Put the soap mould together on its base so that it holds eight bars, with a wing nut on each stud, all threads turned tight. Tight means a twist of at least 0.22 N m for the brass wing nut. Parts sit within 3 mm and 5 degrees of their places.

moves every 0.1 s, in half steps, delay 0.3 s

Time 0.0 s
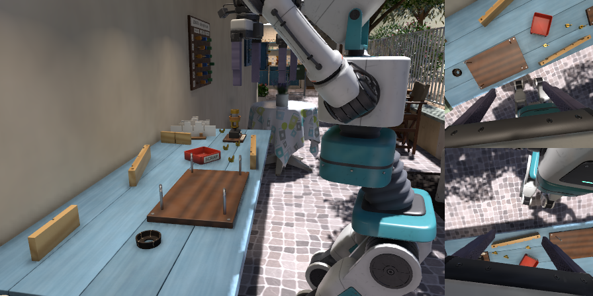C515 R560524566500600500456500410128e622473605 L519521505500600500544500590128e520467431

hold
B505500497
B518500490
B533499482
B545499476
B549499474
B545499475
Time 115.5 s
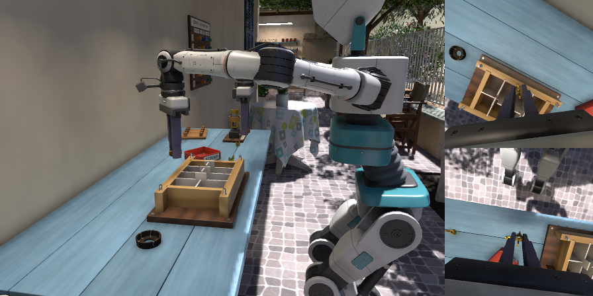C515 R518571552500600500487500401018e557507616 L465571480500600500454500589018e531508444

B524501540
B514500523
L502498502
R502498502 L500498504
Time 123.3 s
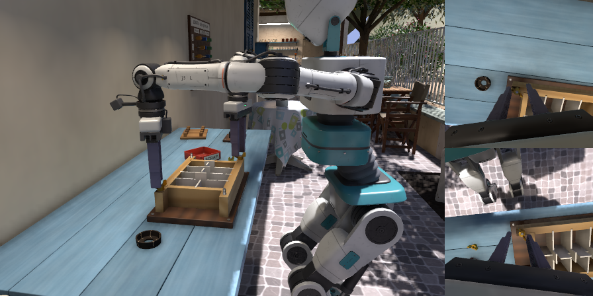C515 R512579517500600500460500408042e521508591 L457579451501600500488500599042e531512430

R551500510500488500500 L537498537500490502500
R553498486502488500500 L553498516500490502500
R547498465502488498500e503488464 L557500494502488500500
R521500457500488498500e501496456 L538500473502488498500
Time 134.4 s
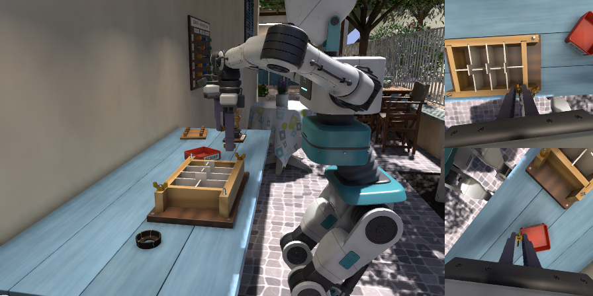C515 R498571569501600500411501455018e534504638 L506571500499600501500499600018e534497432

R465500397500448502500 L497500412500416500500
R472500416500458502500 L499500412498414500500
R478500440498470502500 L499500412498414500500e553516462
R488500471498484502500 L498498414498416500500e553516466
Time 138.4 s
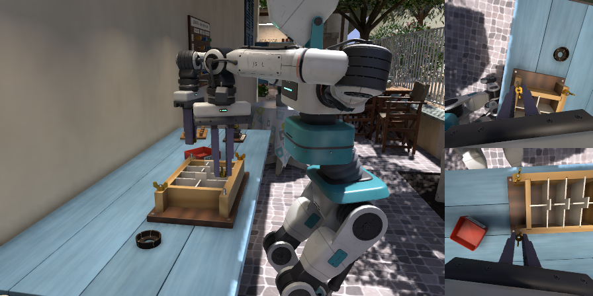C515 R474571522500600500465500406018e500506592 L501571443500600499401500483018e565508405

hold
R500500498500514500500 L502500498500514500500
R500500496500528500500 L504500498500528500500
R500502496500534500500 L504504496500534500500
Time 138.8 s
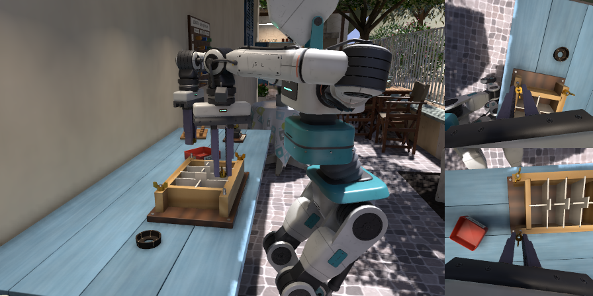C515 R474571522500600500465500406018e500506592 L501571443500600499401500483018e565508405

R500508496500536500500 L504508496500536500500
R500510496500528500500 L504512498500528500500
R502510496500518500500 L502512498500518500500
R500506498500510500500 L502506498500510500500
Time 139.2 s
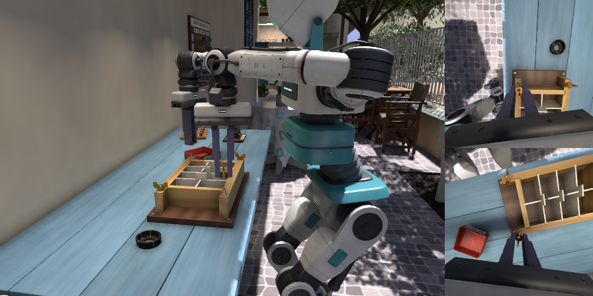C515 R474572521500600500446500416018e500506592 L502572442500600499400500504018e566509404

hold
hold
hold
hold
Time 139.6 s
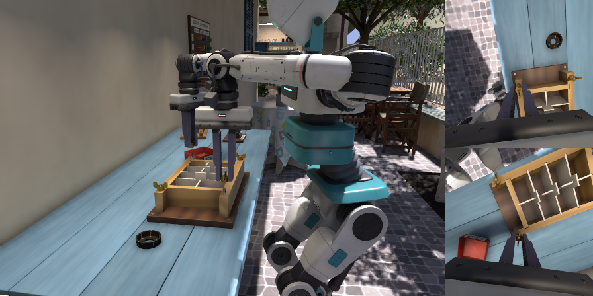C515 R474574521500600500436500423018e500507591 L502574442500600499401500517018e567510404

R502510500 L500510500
R502520500 L500518502
R500522500 L502522502
R500520500 L502522500
R500520500 L500520498
R500518500 L500518500
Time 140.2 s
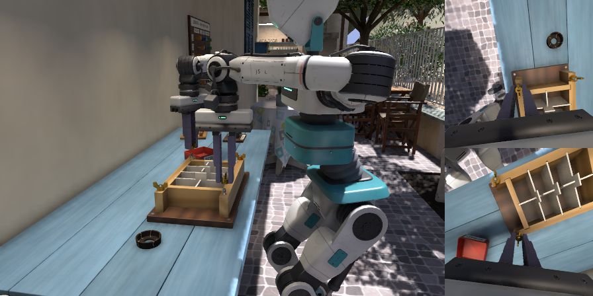C515 R474576521500600500436500423018e500508591 L502576442500600499401500517018e567511404

R500516500 L500518500
R500516500500508500500 L500524500502508498500
R500510500500544498500 L500522500500544498500
R502504500500582498500 L500516500500582498500e500498500
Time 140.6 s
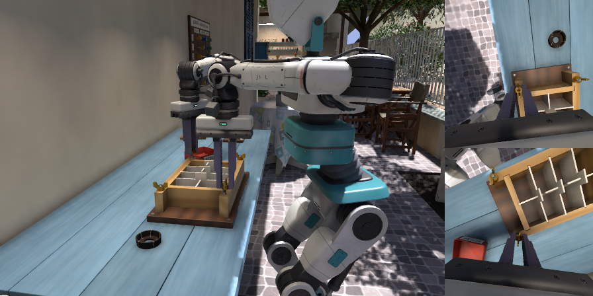C515 R474580521499600500436500423018e499510591 L503579442500600499401500517018e567512404

R502504500500598500500 L500512500500600498500e500498500
R502504500500596500500 L502506500500596498500
R502504500500560498500 L502502500500560500500
hold
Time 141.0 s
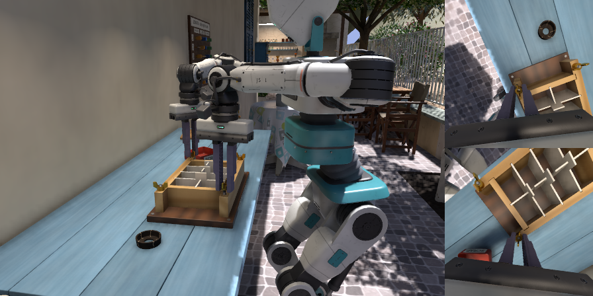C515 R474581521500600500415500448018e499510591 L502581442499600500412500547018e567512404

R502504500500504500500
hold
hold
R502504500500500500524 L502500500500500498524
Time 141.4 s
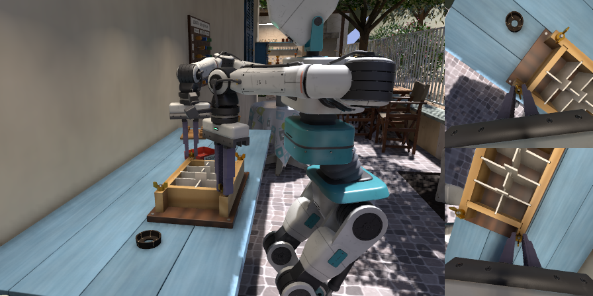C515 R474582521500600500400500490018e499509591 L502582442499600500442500582018e567513403

hold
hold
hold
hold
hold
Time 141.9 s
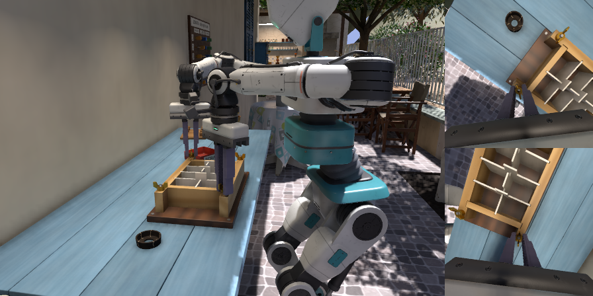C515 R474582521499600500400499491018e499509591 L502582442500600500442500582018e567513403

R500498500 L500498500
R500488500 L500490500
R500480502 L498482500
R503486508 L490486501
R511496515 L480494501
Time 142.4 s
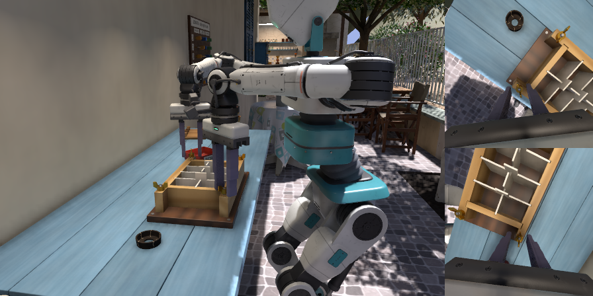C515 R474582521500600500400500491042e499509591 L503582442500600500442500582042e567513403

R518500531500496498500 L464500499500496500500
R523500542500490498500 L454500501500490500500
R532500526500488500500 L461500515498488500500e461478517
R542500501500488500500 L477500534498488502500e467478518
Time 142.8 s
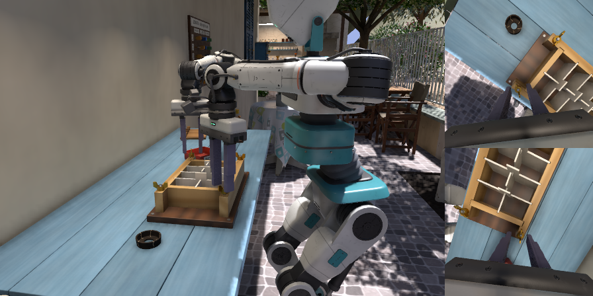C515 R475579522499600500400499491042e500507594 L500579442500600500442500582042e565511404

R540500475502488498500e503488480 L501500546500490502500
R527500454500488498500e501494456 L525498548502490500500
R508500444500490500500 L544500533502488500500
R492500449500488500500 L551500514500488500500
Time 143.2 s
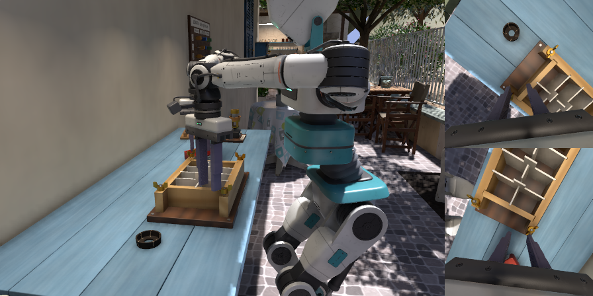C515 R482579528499600500401499483043e500506601 L493579445500600499435501576042e557507408

R470500470500488500500 L543500485500488500500
R456500493498488500500 L527502466502488500500
R454500521498490502500 L504502452502488498500
R461500545500490502500 L478500446500488498500
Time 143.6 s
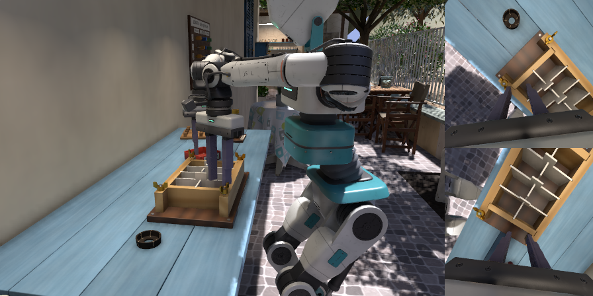C515 R484579517500600501403500475042e500506590 L500579453500600499429501571042e559507407

R480502559500488500500 L459500457498490500500
R502502560500488500500 L450500474498490500500
R525500542502490500500 L454500503498490500500
R539500519502490500500 L464500525498488502500e463478517
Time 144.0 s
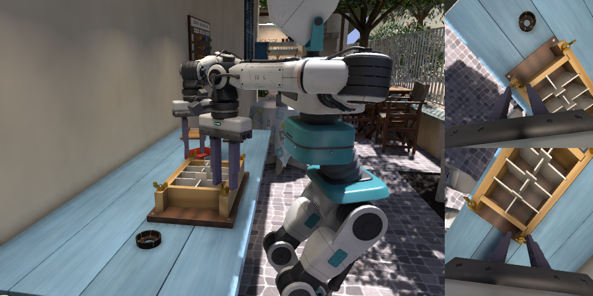C515 R476579520500600500406500466042e500508592 L502579443500600500423500564042e566511404

R545500489500488498500 L485500543500488502500e473480514
R541500467500488498500 L508498553500490502500
R526500450500488500500 L531500546500490502500
R508500446500488500500 L546500529502488500500
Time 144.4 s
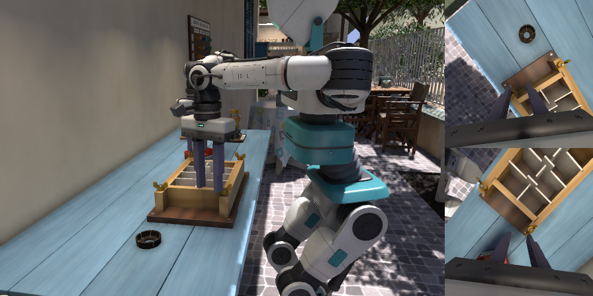C515 R479579529499600500409499458043e500507602 L492579442501600499418501557042e558508407

R481500460500490500500 L544500501502488500500
R461500479500490500500 L536502479500488498500
R454500505500488500500 L519502457500488498500
R452500531500488500500 L498500444500490500500
